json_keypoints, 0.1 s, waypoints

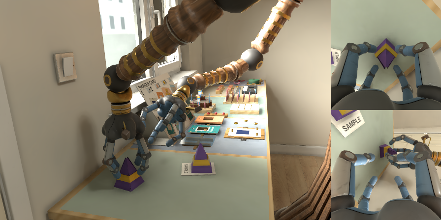R 657 267 114, 26 84 -47, 78 11 62, 90, tips 0 -55 179, 55 0 179, 0 55 179, -55 0 179. L 708 431 61, 0 0 -100, 30 95 0, 77, tips 0 49 179, 48 0 179, 0 -48 179, -49 0 179. Base. Camera 355 1177 444, 27 -93 -25, -96 -26 -7
{"right": {"points": [626.1, 165.4, 170.5, 614.3, 260.6, 79.8, 699.7, 272.7, 148.1], "thumb": [0.0, -54.8, 178.5], "index": [55.3, 0.0, 178.7], "middle": [0.1, 54.8, 178.9], "ring": [-54.6, 0.3, 179.2]}, "left": {"points": [707.5, 431.6, 180.6, 722.3, 477.7, 60.6, 693.0, 385.0, 60.7], "thumb": [0.0, 48.5, 179.0], "index": [48.3, -0.5, 179.1], "middle": [0.4, -48.2, 178.9], "ring": [-48.6, 0.0, 178.9]}, "base": [0.0, 0.0, 0.000]}

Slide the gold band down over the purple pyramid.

{"right": {"points": [622.5, 143.1, 190.3, 610.1, 238.2, 99.6, 695.0, 251.2, 168.4], "thumb": [0.0, -54.9, 178.5], "index": [56.2, 0.2, 179.0], "middle": [0.1, 54.7, 178.9], "ring": [-54.4, 0.3, 178.5]}, "left": {"points": [707.7, 432.0, 230.6, 722.1, 477.3, 110.4, 693.2, 385.4, 110.9], "thumb": [0.0, 48.3, 179.2], "index": [48.7, -0.4, 179.2], "middle": [0.4, -48.4, 178.8], "ring": [-48.7, 0.0, 178.8]}, "base": [0.1, -0.2, 0.000]}
